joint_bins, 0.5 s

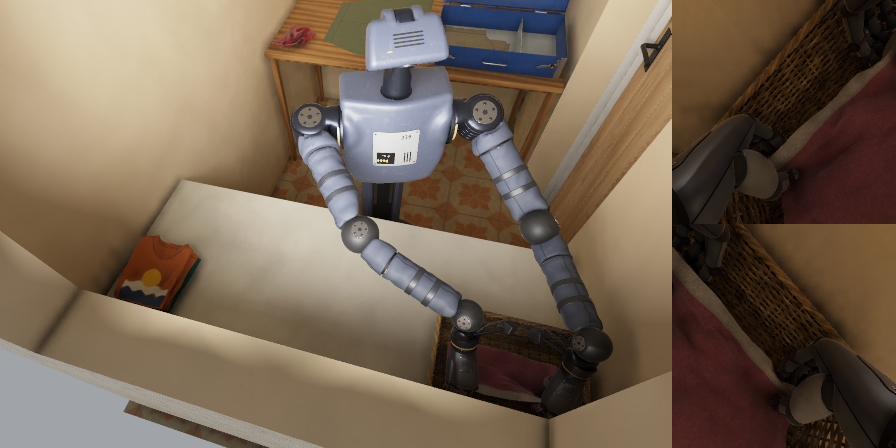R joints 74 -17 -88 35 44 -64 65, 662 132 35, -5 0 -100, 100 -5 -5, 14, tips 15 32 124, 21 62 125, 4 62 125, -12 61 122, -27 62 109. L joints 57 26 -29 44 56 -66 -34, 717 313 35, -5 3 -100, -86 50 6, 13, tips 16 -33 124, 21 -61 125, 4 -61 125, -13 -61 121, -28 -61 109. Torso joints 654. Base. Camera 897 -134 1110, -56 -4 -82, 2 100 -6

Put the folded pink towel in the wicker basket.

128 124 129 118 129 132 123 93 128 119 128 128 133 128 128 133 128 128 133 128 128 134 128 131 125 127 121 127 130 126 78 129 133 128 128 123 128 128 123 128 128 123 128 128 122 128 128 128 128 128
